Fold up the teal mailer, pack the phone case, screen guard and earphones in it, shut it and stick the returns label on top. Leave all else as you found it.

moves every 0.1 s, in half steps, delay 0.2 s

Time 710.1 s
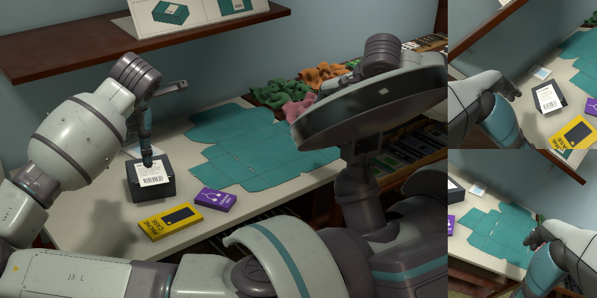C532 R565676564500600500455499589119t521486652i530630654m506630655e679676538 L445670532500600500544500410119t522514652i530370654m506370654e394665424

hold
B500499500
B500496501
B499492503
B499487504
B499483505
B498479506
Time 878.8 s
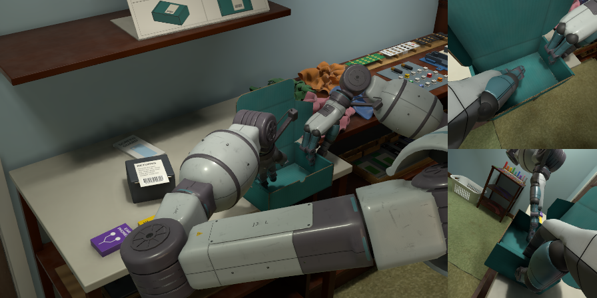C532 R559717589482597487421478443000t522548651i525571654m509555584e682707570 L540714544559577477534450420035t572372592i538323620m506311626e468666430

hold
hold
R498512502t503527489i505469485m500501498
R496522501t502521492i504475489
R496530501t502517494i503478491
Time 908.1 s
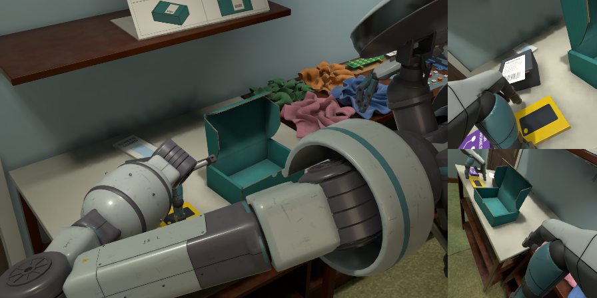C532 R611685604502599486405506531119t521486652i530625655m505630654e707692548 L460720535507600505556501417059t521496654i522388657m508446592e426660402

Li500498498
hold
Li500501499
L498508498t501487501i501512502m500500498
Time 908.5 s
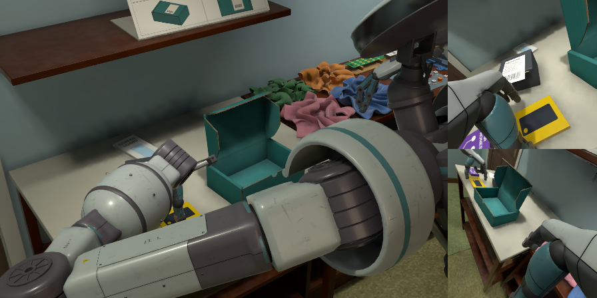C532 R611685604502599486405506531119t521486652i530625655m505630654e707693548 L460720535507600506556501417066t521500653i522382655m508446593e426660402

L495522497t501500500i500502500m500499500
L494532497t500502500m500500501
L498532498m500500501
L500522500
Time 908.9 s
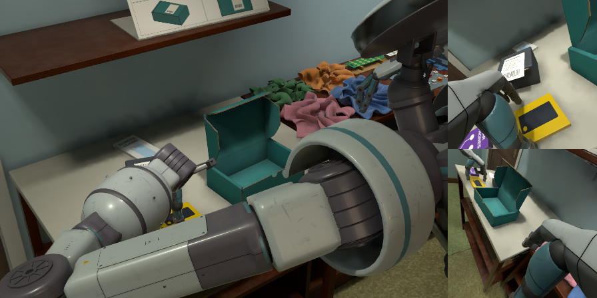C532 R611685604502599486405506531119t521486652i530625655m505630654e707693548 L459724534507600505556501417061t522497654i522386655m508445593e426661401

hold
L500506500
hold
Lt501501499i500501500
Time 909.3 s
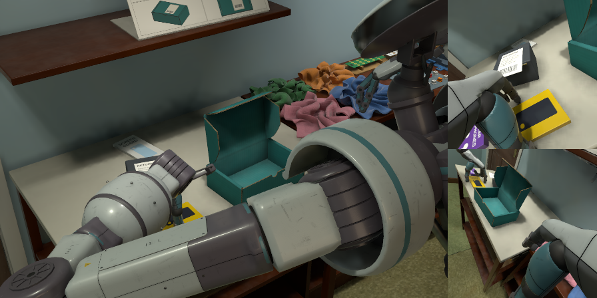C532 R611685604502599486405506531119t521486652i530625655m505630654e707693548 L459726535507600505556500417065t521500654i522384654m508445593e427662402

L500504498t501497500i500503500
L500502498t500498500i500504500
Lt500493501i500508501m500500497
Lt500489501i500511501m500501496
Lt500489501i500510501
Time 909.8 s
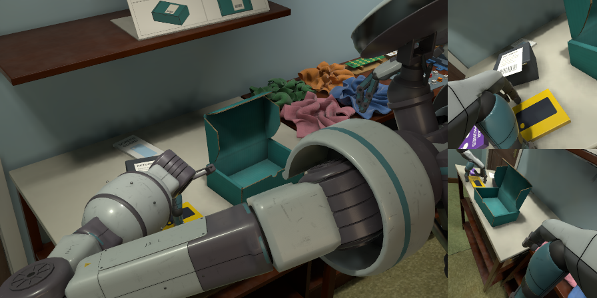C532 R611685604502599486405506531119t521486652i530625655m505630654e707693548 L459726534507600505556500417063t521500653i522388655m508445592e427662402

Lt500490500m500500496
L498504500t501492500i501506500m500500496
Lt501492500m500500496
Li501507499m500500496
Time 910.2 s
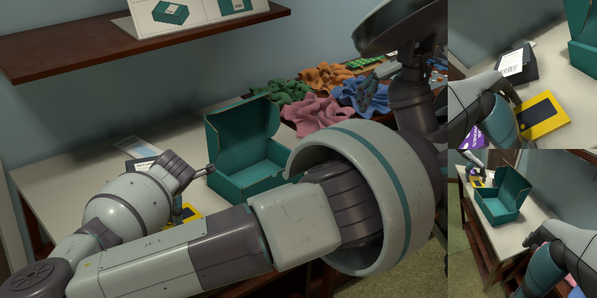C532 R611685604502599486405506531119t521486652i530625655m505630654e707693548 L459726534507600505556500417052t521493654i521395655m508446588e427662402

Lt500491500i500507499m500500496
Lm500500496
L500492500t500489500i500508500m500500496
L500472500
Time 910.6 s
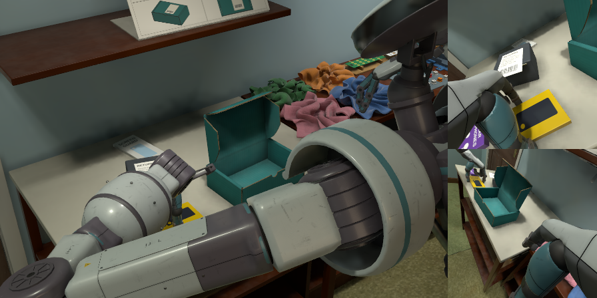C532 R611685604502599486405506531119t521486652i530625655m505630654e707693548 L459726534507600505556500417051t521492654i522397655m508446582e426662402

L500440502i501509500m500499498
L501410504e490464503
L511406505
L525420507
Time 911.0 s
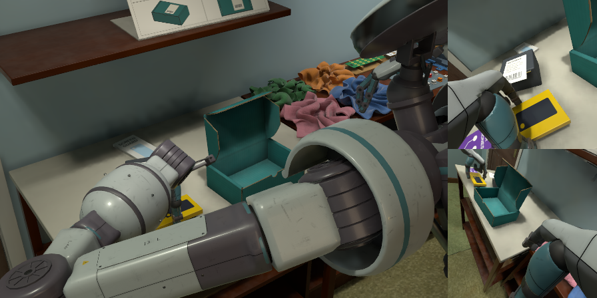C532 R611685604502599486405506531119t521486652i530625655m505630654e707693548 L459717535507600506556501417050t521491654i521396655m509445579e426660401

L554450511
L581478515500498500500
L599496517500496500500e499530581
L607502517e503532593
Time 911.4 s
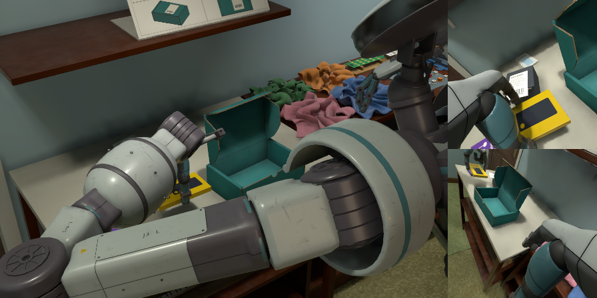C532 R611685604502599486405506531119t521486652i530625655m505630654e707692548 L469703537507600506557501418050t521491654i522396655m508445579e424658410

L608500521498496500500e509538606
L607500526e516540615
L602502536500498500500e525540624
L592502552500498500500e534538631
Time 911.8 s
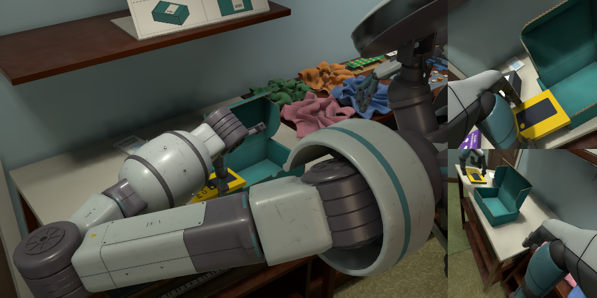C532 R611685604502599486405506531119t521486652i530625655m505630654e707692548 L492703541507600506559501419050t521491654i522396655m508445579e426665431

L580502570498496500500e538530632
L572504583e544522627
L562504586e546516613
L554504583500498500500e546514599
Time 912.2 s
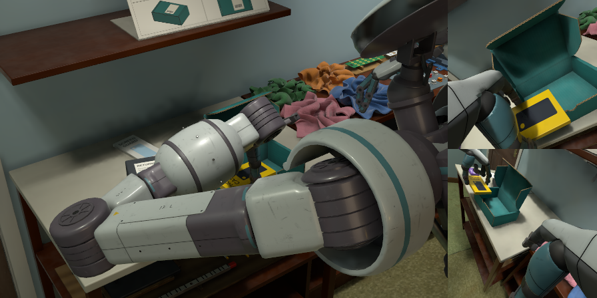C532 R611685604502599486405507531119t521486652i530625655m505630654e707692548 L510703555506600506561501421050t521491654i522396655m508445579e434672459

L536504584e539508579
L512506589e531500560
L497504567
L494502529
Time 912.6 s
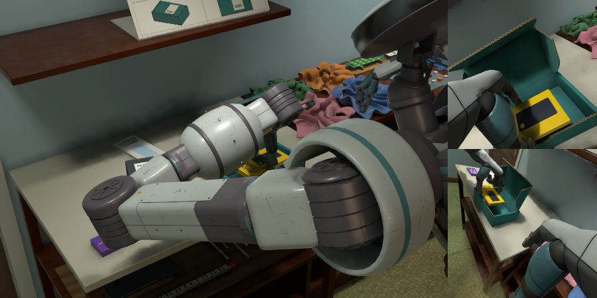C532 R611685604502599486405507531119t521486652i530625655m505630654e707692548 L518704571506600505562500421050t521491654i522396655m508445579e442674475

hold
hold
L500500500502500500500
hold
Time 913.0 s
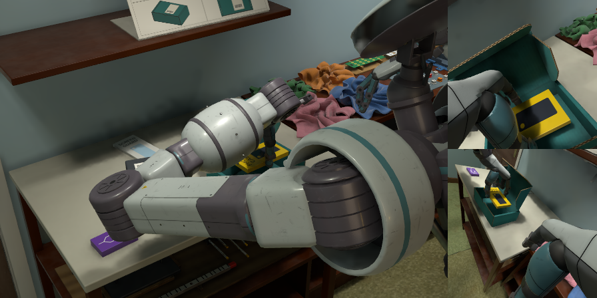C532 R611685604502599486405506531119t521486652i530625655m505630654e707693548 L518705577506600505562501421050t521491654i522396655m508445579e444673479

L498506502
L493530505
L489556508
L493570505e502528482
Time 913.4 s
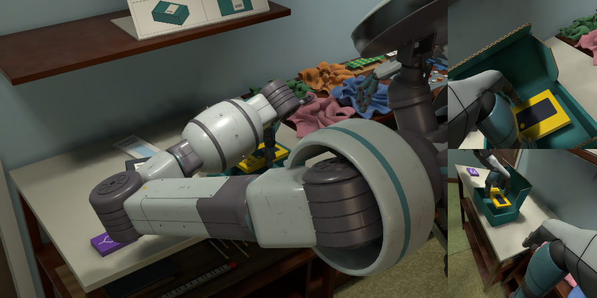C532 R611685604502599486405506531119t521486652i530625655m505630654e707693548 L518706578506600506562501421050t521491654i522396655m508445579e444674479

L498568502e502524482
L500558500502502500500e504524483
L500544498e504520487
L500528498
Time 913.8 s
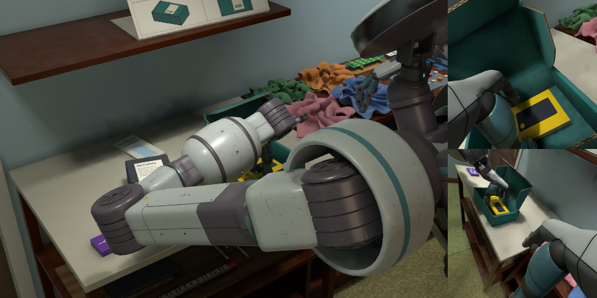C532 R611685604502599486405506531119t521486652i530625655m505630654e707692548 L516721579506600506561501421050t521491654i522396655m508445579e445681475

L500512500
hold
Lt501493500i500507500
Lt500498500i500502500
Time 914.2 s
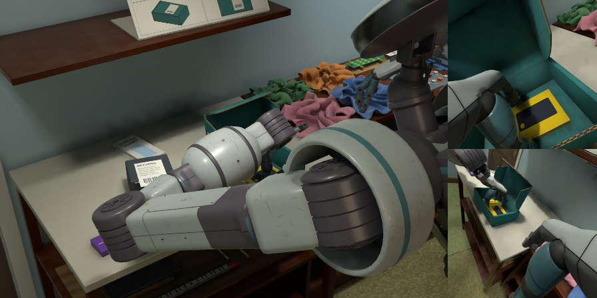C532 R611685604502599486405506531119t521486652i530625655m505630654e707693548 L516725579507600506561501421050t521491654i521396655m508445579e445682474

L500500500t500501500i500499500
hold
Lt500501500i500499500
Lt500501500i500499500
Lt500502500i500498500
Lt500505500i500496500
L500498500t500506500
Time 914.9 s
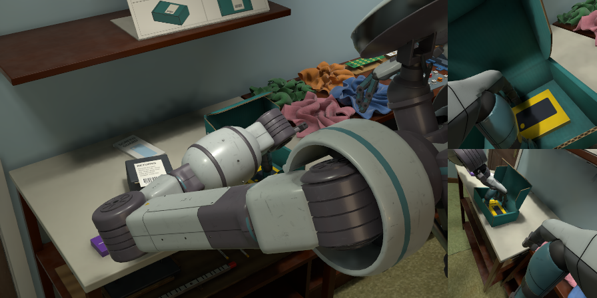C532 R611685604502599486405506531119t521486652i530625655m505630654e707693548 L516725579507600506561501421053t521493654i521393655m508445579e445682474

Lt500503500m500500501
Li500498500m500501507
Lt500498500i500498500m500502509
Lm500501509
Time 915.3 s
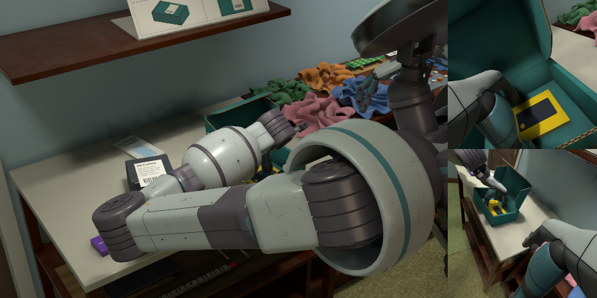C532 R611685604502599486405506531119t521486652i530625655m505630654e707693548 L516725579507600506561501421060t521498654i521390655m508445580e445682474

Lm500499507
Lm500499505
hold
hold
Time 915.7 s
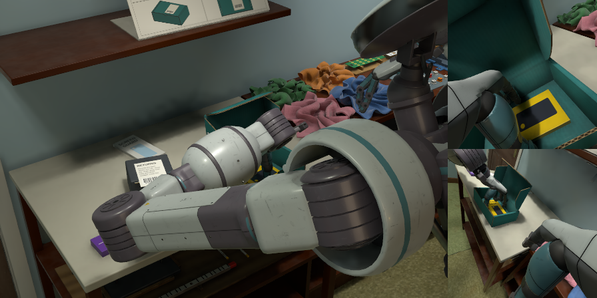C532 R611685604502599486405506531119t521486652i530625655m505630654e707693548 L516725579507600506561501421059t521496654i521388655m508446590e445682474

hold
hold
L502452500
L502410500t501500500e491458523
L501404496498502502500e489450524
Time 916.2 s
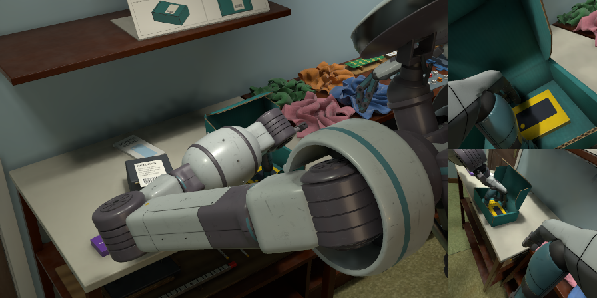C532 R611685604502599486405506531119t521486652i530625655m505630654e707693548 L517721579507600506561501421059t521496654i521388655m508446592e445681475

L500430484495504505500t500502500i500498500e490460516
L499458462491512511500e486466500
L498478440488518518500t500503500i500497500e480468489
L498488424487522522500t500503500i500497500e477468481
